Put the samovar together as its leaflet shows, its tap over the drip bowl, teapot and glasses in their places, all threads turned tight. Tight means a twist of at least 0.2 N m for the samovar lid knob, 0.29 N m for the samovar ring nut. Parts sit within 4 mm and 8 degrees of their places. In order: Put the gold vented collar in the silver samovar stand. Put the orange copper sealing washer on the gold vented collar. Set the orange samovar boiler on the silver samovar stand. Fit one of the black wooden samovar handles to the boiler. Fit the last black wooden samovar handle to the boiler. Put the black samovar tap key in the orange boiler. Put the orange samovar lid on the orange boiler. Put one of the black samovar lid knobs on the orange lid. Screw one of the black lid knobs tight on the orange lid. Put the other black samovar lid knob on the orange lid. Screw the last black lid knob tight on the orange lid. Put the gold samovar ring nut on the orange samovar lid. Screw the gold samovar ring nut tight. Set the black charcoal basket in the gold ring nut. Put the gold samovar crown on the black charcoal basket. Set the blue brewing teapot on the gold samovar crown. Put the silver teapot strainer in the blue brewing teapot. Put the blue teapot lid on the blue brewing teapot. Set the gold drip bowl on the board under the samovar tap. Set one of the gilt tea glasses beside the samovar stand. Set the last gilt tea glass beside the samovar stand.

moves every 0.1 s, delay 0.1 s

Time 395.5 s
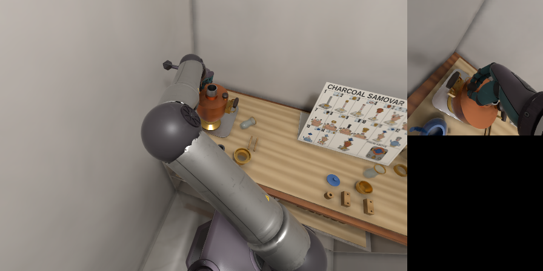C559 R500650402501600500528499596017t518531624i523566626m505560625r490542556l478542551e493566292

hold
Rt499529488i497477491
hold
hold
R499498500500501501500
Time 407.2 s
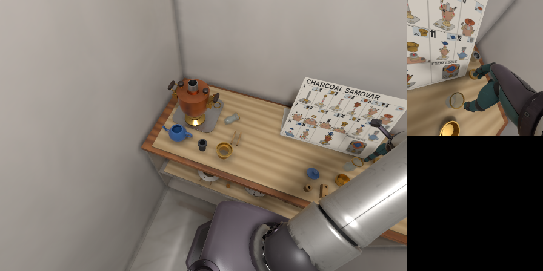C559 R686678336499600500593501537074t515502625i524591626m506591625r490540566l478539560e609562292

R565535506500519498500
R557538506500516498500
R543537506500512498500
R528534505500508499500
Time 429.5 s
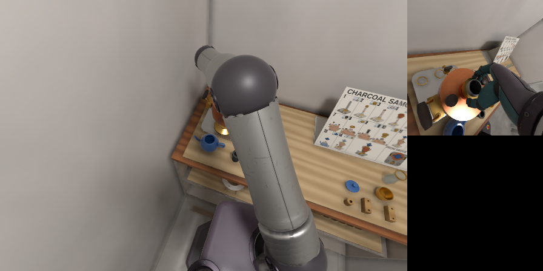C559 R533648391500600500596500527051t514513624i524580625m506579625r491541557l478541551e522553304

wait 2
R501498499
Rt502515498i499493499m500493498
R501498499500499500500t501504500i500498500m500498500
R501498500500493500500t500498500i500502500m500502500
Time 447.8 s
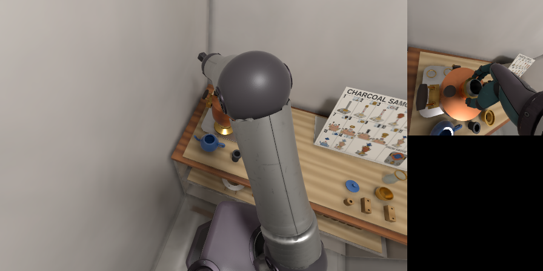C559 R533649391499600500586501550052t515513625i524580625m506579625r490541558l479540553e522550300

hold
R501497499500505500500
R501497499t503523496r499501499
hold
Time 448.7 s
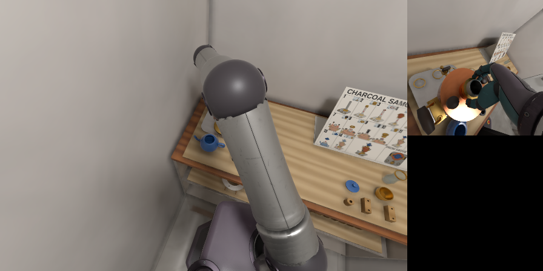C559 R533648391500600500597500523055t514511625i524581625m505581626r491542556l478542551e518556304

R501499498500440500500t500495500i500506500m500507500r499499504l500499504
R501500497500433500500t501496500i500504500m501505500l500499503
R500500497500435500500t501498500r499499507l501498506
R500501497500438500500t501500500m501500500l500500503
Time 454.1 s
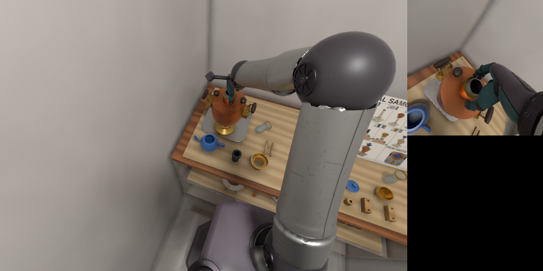C559 R533649391501600498498502600066t515506624i524587625m506587626r490540564l479539559e552541298

R501497500501453501500r500500502
R501496500501458502500
R502495500501472502500
hold
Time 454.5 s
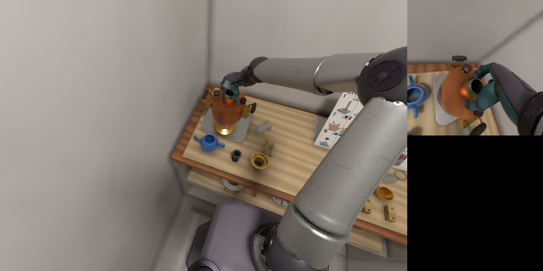C559 R533649391502600499448502585066t515506624i524587625m506587626r491540566l479539560e579549302

hold
hold
R501500499500500501500
hold
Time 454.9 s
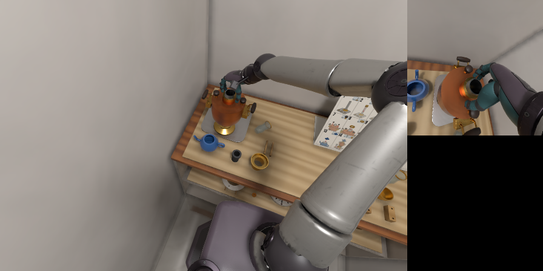C559 R533648391501600500438500579066t515506624i524587625m506587626r490540566l479539560e586553302

Rt500504500i500497500m500496500
Rt500505500i500495500m500495500
Rt500505500
R500499499500501500500t500505500i500495500m500495500
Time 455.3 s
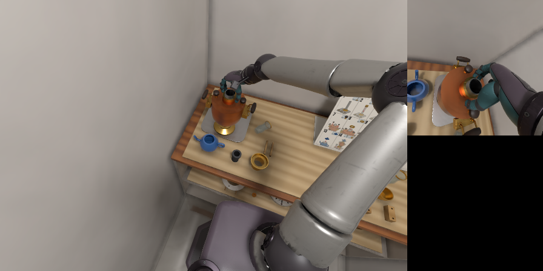C559 R533648391500600500438500579060t515509624i524585625m506584626r490540566l479539560e587553303

Rt500504500i500501500m500495500
R501499498500501500500t500504500i500501500m500499499
R501499498500502500500t501506500i500497500m500497499r500500499l500500499
R501500498500513500500t501514498i500492499m500493498r500500497l500500497
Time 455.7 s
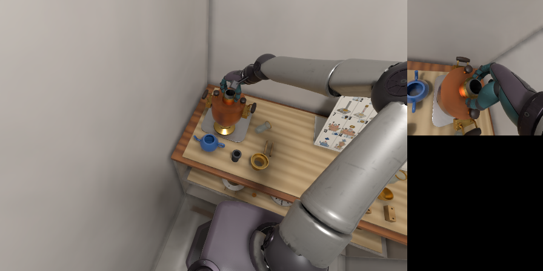C559 R533648391500600500439500579056t515512624i524584625m506582626r490540566l479539560e586553302

R500500499500528500500t502521497i499488499m500488497l501500497
R500500498500539499500r500500497
R500499498500544499500t502522496i499488499m500487497r500500497l501501497e410470488
R500499499501545500500m500487498e412481488
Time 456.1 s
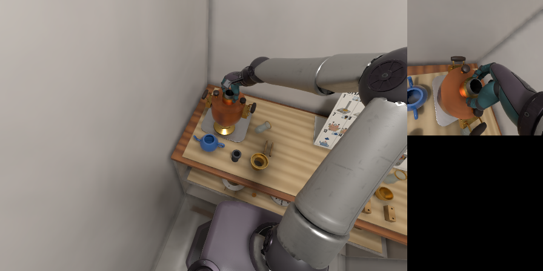C559 R533649391500600499460501592053t515514624i524582625m506581625r491540563l479539557e572545301

R501498499501545500500r499500497e419491490
R501498499501547500500r499500497l500500498
R501498500501551499500e426507495
R500498500501555498500i498489499r500501497l500500498
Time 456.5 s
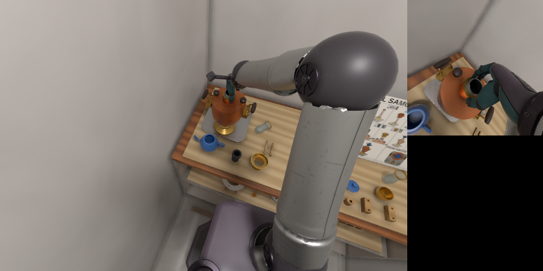C559 R533649391499600499511501599052t515514624i525581625m506581625r490540560l479540554e545540297

R501498500501561498500
R501498500500566498500
R501498500500569499500t503523496i499491499m500490498r500501499l500501499
R500498499500565499500
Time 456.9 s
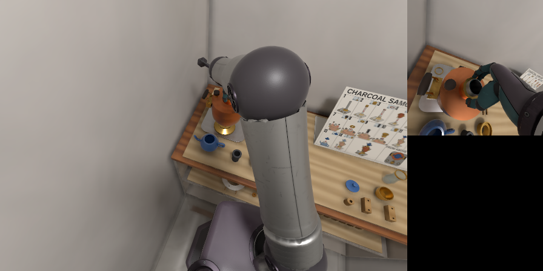C559 R533648392499600500571501571052t514512624i524580625m506579625r490541557l479540552e525546298

R500498499500546499500
Rt504525496r500501499l500501499
hold
hold
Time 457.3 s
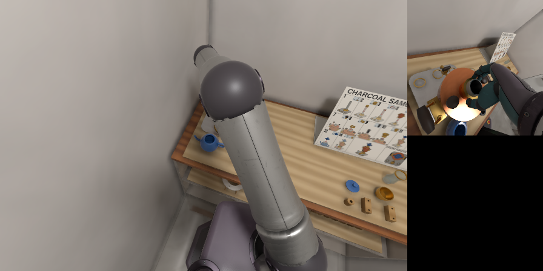C559 R533648391500600500598500520052t513512624i524580625m506579625r490542557l478541551e517556304

hold
Rt503517498i499494499m500493498
R501498500500496500500t501505500i500498500m500498500
R502498500500477500500t500499500i500501500m500501500
R502498500500456500500t500497500i500503500m500503500
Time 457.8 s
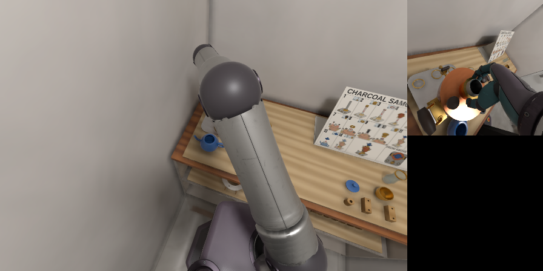C559 R533648391500600500598500519053t514512624i524581625m506580625r490542556l478542551e517557305

R502498498500439500500t500495500i500506500m500506500r500500501l500500501
R501499497500433500500t500496500i500506500m500507500r500498503l500499501
R501500497500434500500m500504500r500498506l501498505
R500500497500437500500t501499500r500499504l500499503
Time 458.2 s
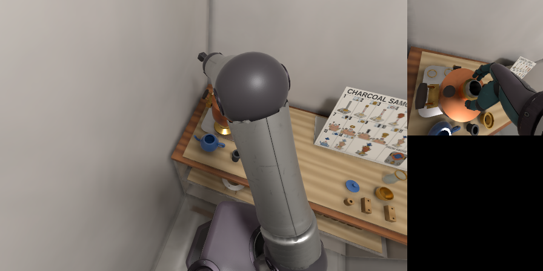C559 R533648392500600499572501570064t514506624i524585625m506585626r490542557l478542551e524547298

R500500497501442501500t501501500r500500503l501498506
R500499498501448501500r500500502
R500498499501452501500t500501500l501499504e581500508
R500498499501454501500r500500502e585509510
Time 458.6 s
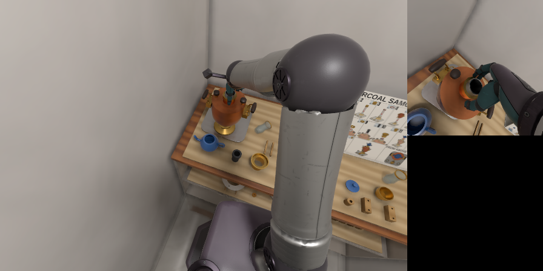C559 R533649391500600499512501599066t515506624i524587625m506587626r490541562l479539557e545540297

R501498499501454501500r500500502e589520511
R501497499501453501500r500500502l500500501
R502496500501458502500r500500502
R502494500501472502500
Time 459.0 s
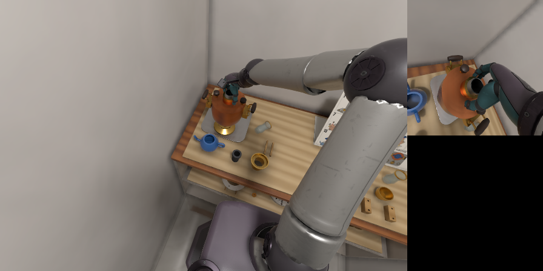C559 R533649391502600499460502591065t515506624i524587625m506587626r490540564l479539559e572545301

R501495500501486502500
hold
hold
hold
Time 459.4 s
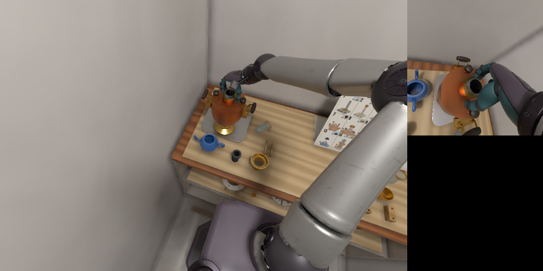C559 R533648391501600500438500579065t515506624i524587625m506587626r490540566l479539560e586552302

Rt500504500i500496500m500496500
Rt500505500i500494500m500495500
R501499499500501500500t500505500m500495500
Rt500505500i499500500m500495500
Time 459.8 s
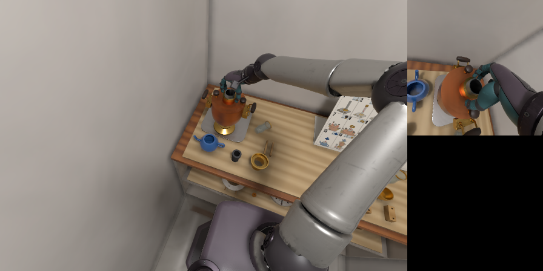C559 R533648391500600500438500579060t515509624i524584625m506584626r490540566l479539560e586553302

R501499498500501500500t500504500m500500499
R501500498500504500500t500504500
R501501498500516500500t500504500i500496500m500497499
R500501498500530500500t501511499i500491500m500491499r500500498l500500498
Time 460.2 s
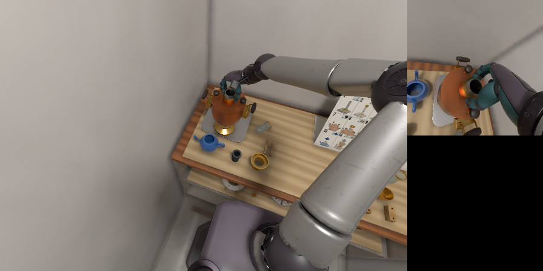C559 R533648391500600500440500580056t515513624i523585625m506584625r490540566l479539560e585552302

R500499498500540500500t501518497i500487499m500487498r500500497l501500497
R500498498501545500500t502520497i499488499m500488498e410472488
R500497498501545500500t503521497i499487499m500487498r500500497l501501497e411482488
R500497499501545499500r500500497e418492490
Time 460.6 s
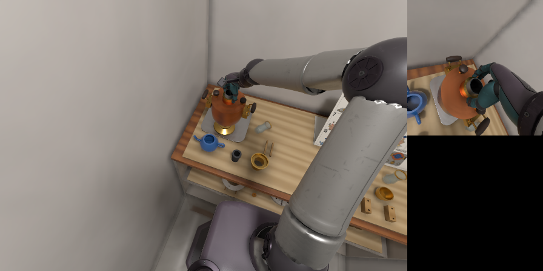C559 R533649391500600499475501597052t514515624i524582625m506581625r490540563l479539557e564542299

R500497499501548499500l500500498
R500497500501551499500r500500497l500500498
R500497500501556499500e434516500
R500497500501562499500t503522496m500489498r499501497l500501498
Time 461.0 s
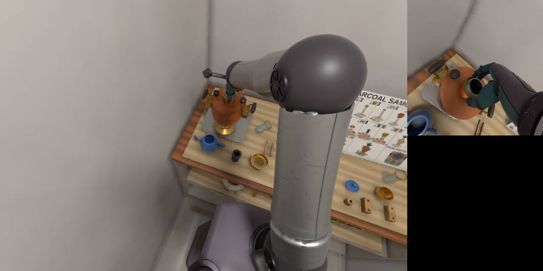C559 R533649391499600499529501596051t514514625i525581625m506580625r491540560l479540555e537541296

R500497500501567498500
R500497500500570498500
R499497500500562498500t504524496i498491499m499491498r500501498l500501498
R499497500500541499500
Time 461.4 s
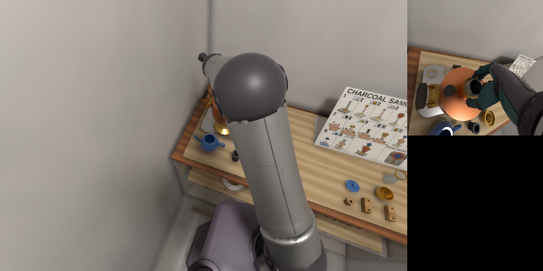C559 R533649392499600500586501551051t513513624i524579626m506579625r490541558l479541553e521550300

hold
R500497499500507500500t507524496r500502499
hold
hold
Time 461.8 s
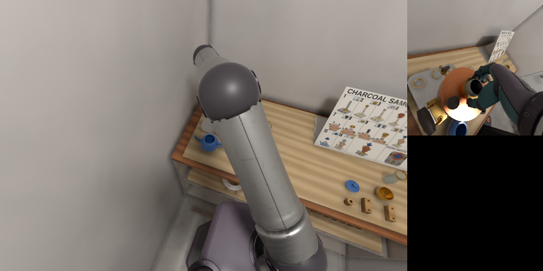C559 R533649391500600500598500518051t513513624i523580626m505579626r490542556l478541551e516557305

R501497500t504520497i499491499m501492498
R501497500501495500500t501508499i500496499m500497499
R501497500501477500500t500499500i500501500m500501500r500499500
R501497500500455500500t500497500i500503500m500503500
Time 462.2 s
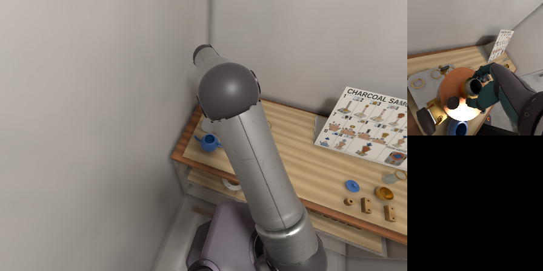C559 R533649391500600500598500518052t515513624i523580626m505579626r490543556l478541551e516557305

R501497500500438500500t500496500i500505500m500505500
R501499498500432500500t500495500i500507500m500508500r500500503l500500502
R501500497500434500500i500504500m501505500r500499504l500499503
R500500497500439500500t500498500r500498507l501498506
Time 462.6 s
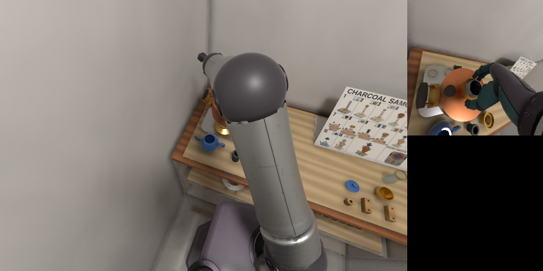C559 R533648392500600499572501570062t515508624i523585626m505584626r490542556l478541551e524547297

R500500497501444500500t500501500
R500499498501449501500t500501500r500500504l500500503
R501498498501453501500r500500502l500500502e581499508
R501497499501454501500r500500502l500500502e586508510
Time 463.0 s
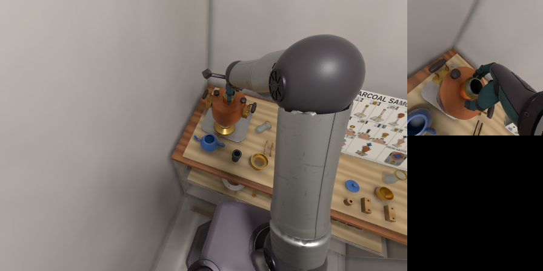C559 R533649391501600499512501599066t515506624i523587626m506587626r490540563l479539557e544541297

R501498499501454501500r500500502l501499502e590519511
R501497500501452502500l500500501
R501496500501457502500r500500501l500500501e584537512
R502494500501471502500
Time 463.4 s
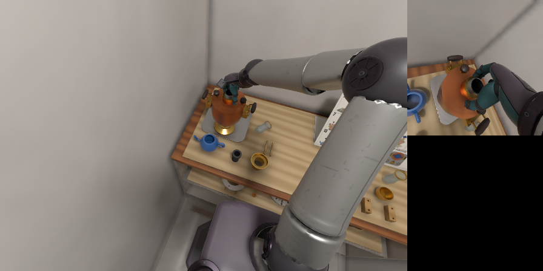C559 R533650391502600499460502592065t515507624i523587626m506587626r490541565l479539559e572545301

hold
hold
hold
hold
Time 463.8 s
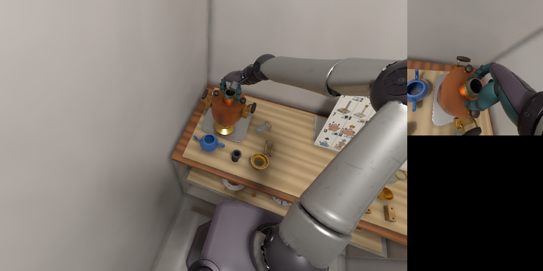C559 R533648391501600500438500579065t515507624i523587626m506587626r490541566l478539560e585552302

Rt500503500i500497500m500496500
Rt500505500i500496500m500495500
R501499499500501500500i500496500m500495500
Rt500504500i500496500m500495500
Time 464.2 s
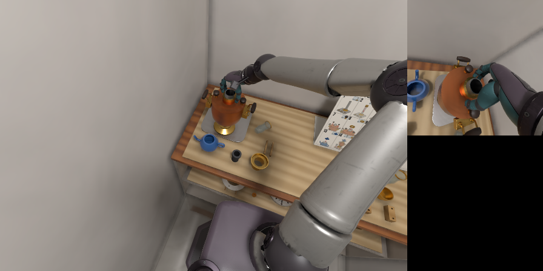C559 R533648391500600500438500579061t515509625i523585626m506584626r490541566l478539560e585552302

Rt500504500i501500500m500500499
R501500498500503500500t500504500i500501500
R500501498500516500500t500504500
R500501498500530500500t500502500i499497500m500497500
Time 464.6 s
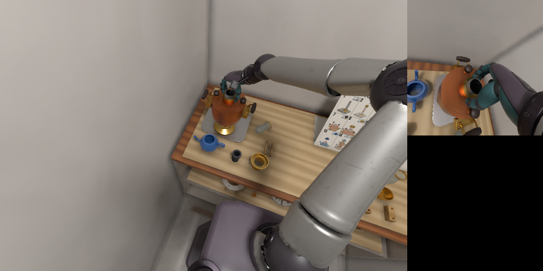C559 R533649391500600500440500580056t515513625i524584626m506583625r490541566l478539560e585552302

R499500498500541500500t501510499i499492500m500492500r500500498l500500498e421468489
R500498499501544500500t502518497i499488499m500488498r500500497l501500497e413473488
R501497499501545500500t502521497i499488499m500488498e414483488
R501496499501544500500t502522496i499488498m500487497r500500497l501501497e419492490
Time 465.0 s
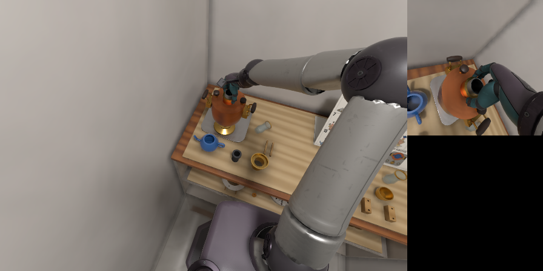C559 R533649391500600499475501597053t515514624i524583626m506582625r490541564l479539558e564543299

R501496499501547499500r500500497e422500491
R501496500501550499500l500500498
R501496500501555498500i499489499m499488498r499500497l500500498
R502496500501561498500
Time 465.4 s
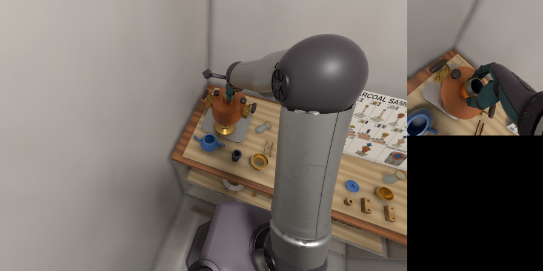C559 R533649391499600499527502596052t515515624i524582625m507582625r491541561l479540555e538541296

R502496500501566498500r500501497l500501498
R501496500501570498500
R501496499500564499500
R501496499500544499500i499492499m500491498r500501498l500501498
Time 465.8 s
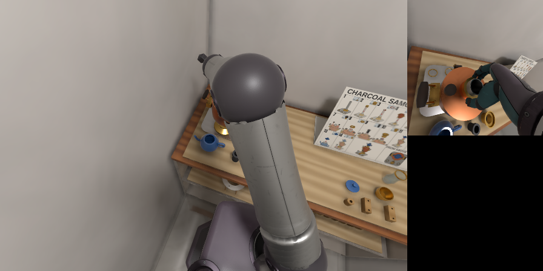C559 R533649391499600500585501553052t515513625i524580625m506580625r490541558l479541553e520550299

hold
Rt503524496m500490498r499501499
hold
hold
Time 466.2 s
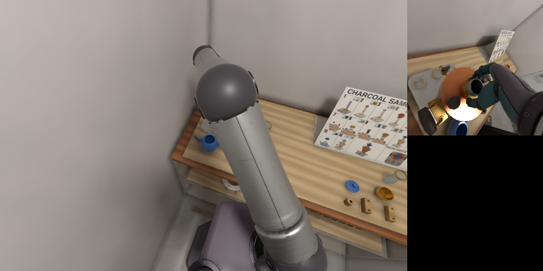C559 R533649391500600500598500518052t514513624i524580625m506580626r490542556l478542551e515557304

Rt503522496m500491497r500501500
R502496499500496500500t501510499i499496500m500496499
R502496499500477500500t500499500i500501500m500501500r500499500
R502496499500455500500t500497500i500503500m500503500r500499500
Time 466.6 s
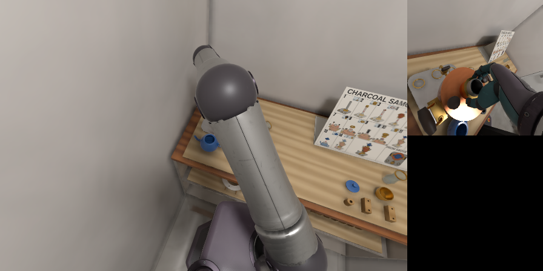C559 R533649391500600500598500520053t515513625i524581625m506581625r490543556l478542551e516557304

R502497498500439500500t499496500i500505500m500505500
R502500497500432500500t499495500i500506500m500506500r500499502l500499501
R501501497500434500500i500504500r500499506l501498505
R500501497500438500500l500499504
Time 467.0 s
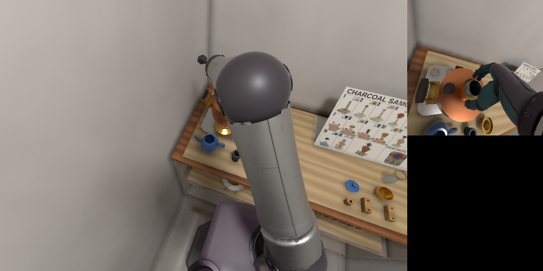C559 R534649392500600499565500576064t515507625i524586625m506586626r490541557l478541551e523547297

R499500497500444501500t500500499l500499503
R499499497500449501500t500501500m501500500r500500502l500500502
R500498498501453501500r500500502e578498507
R500498498501455501500r500500502e582507509
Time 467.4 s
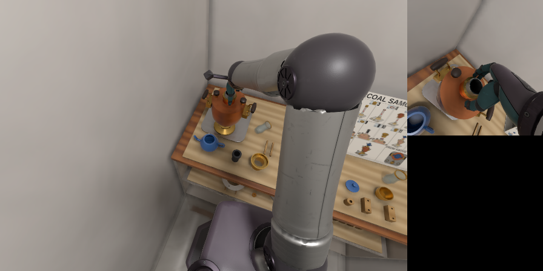C559 R533649391501600498507502600066t515506624i524587625m506587626r490541562l478540556e543541297

R500498499501454501500r500500502l500500502e588518511
R500498499501452502500r500500502
R501496500501456502500r500500502
R502494500502470502500l501500501
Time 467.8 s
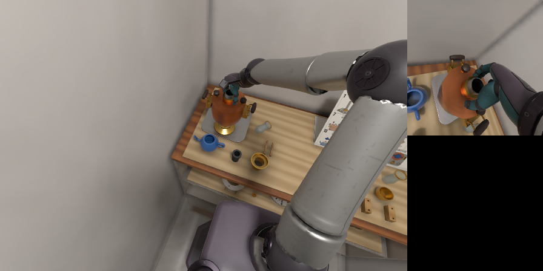C559 R533650391502600498455502589065t515506625i524587625m507587626r490541565l478540558e570545301

R501495500502484502500l501500501
hold
Rl500499501
R500499499
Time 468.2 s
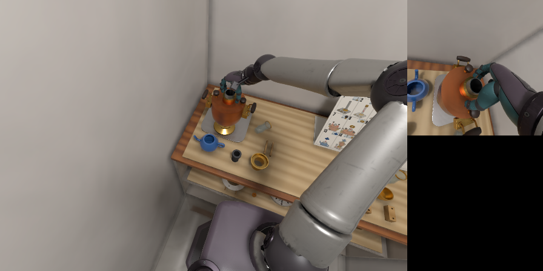C559 R533649391501600500438500579065t515506625i524587625m507587626r490541566l479540559e585552302

Rt500501500i500497500m500498500
Rt500504500i500495500m500495500
Ri500495500
R501499498500501500500t500504500i500499500m500495500
R501499498t500504500m499500500
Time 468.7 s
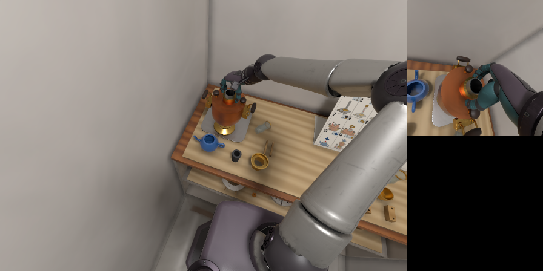C559 R533649391500600500438500579060t515509625i524584625m507584626r490541566l478539560e586552302

R501499498500501500500t500504500i500501500
R501499498500501500500t500504500
Rt500504500m500499500
R500499499500501500500t500504500
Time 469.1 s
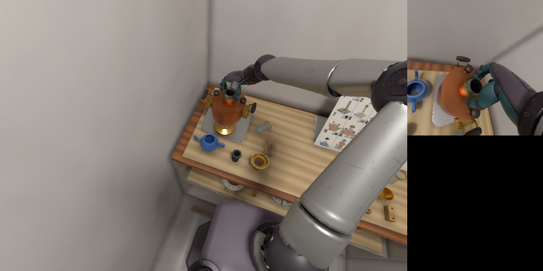C559 R533649391500600500439500579057t515513625i524585625m506585626r490541566l478539560e585552302

R500499499500509500500t500501499i500498500
R500500499500520500500t501513498i499492500m500492498r500500498l501501499
R499500498500530500500t502525495i499486499m500487497r500500497l501500497
R499499498500535500500t503531493i498484499m500485497
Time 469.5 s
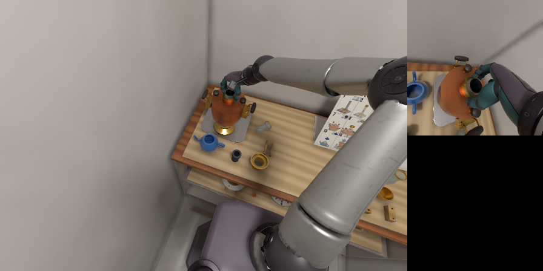C559 R533649391500600500447500585054t515515624i524584625m506583625r490541566l479539559e581549302

R500499499500537500500r500500497l501500497
R500498499500538500500t505532492i498483498m500484497r500500497l501500497e418485490
R500499499501538499500t506532492
R500499500501539499500r500500497l500500498
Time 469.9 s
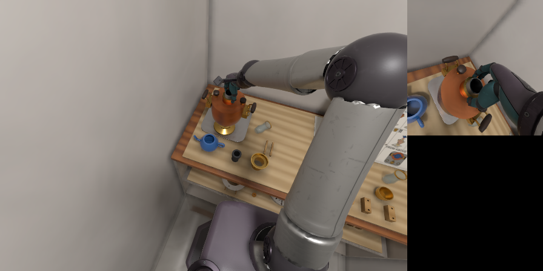C559 R533649391499600499485501599051t513516624i524583626m506581625r490540562l479539556e556541298

R500498500501540499500l500500498e424507492
R500498500501540499500
R500498500501540499500t506533491m500486497r500501497l500501498
R501498500501540499500
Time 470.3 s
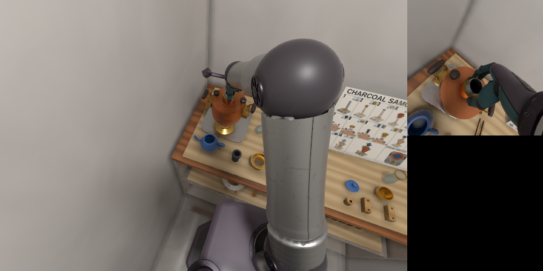C559 R533649391499600499530501596050t513516624i524582625m506581625r490540559l479539553e532542295

R501498500501534499500
Rt511533492r499501499l500501499
R501498500500510499500
Rt515533492r499501499
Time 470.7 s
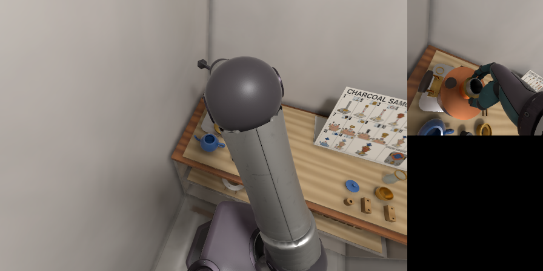C559 R533649391499600500563500578049t508516624i525581625m507580625r490541557l479540552e519547294

hold
Rt517533491r500502499l500501500
Rt513525495i498489499m499489498r500501500
Rt504509500i499496500m500496500
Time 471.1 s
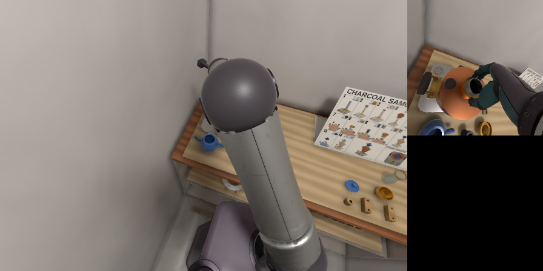C559 R533649391500600500564500577049t509516624i525581625m507580625r490542556l478541551e518548295

Rt499499500i500501500m500501500r500499500l500499500
Rt499497500i500503500m500504500r500499500
Rt500496500i500506500m500506500
Rt504490500i499509500m500510500r500498503l500500501
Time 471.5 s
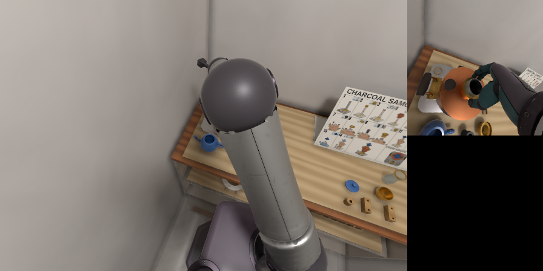C559 R533649391500600500565500576054t508513624i525582626m506581625r490542556l478541551e518548295

R501499499t507490500i499504500m500504500r500499506l501499505
Rt506495500r500499505l501499504
R501498499t504500500l501498504
R501492499t501503500r500500502l501498503
